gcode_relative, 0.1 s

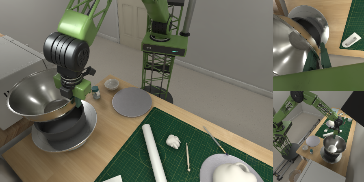R 973 -200 287, -2 -19 -98, 11 98 -19, 13. Camera 1292 120 742, -70 -18 -69, -26 97 1

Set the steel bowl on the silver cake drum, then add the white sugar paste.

G91 G1 X-1.1 Y1.1 Z-0.1 A0.0 B0.0 C0.0 S0.0
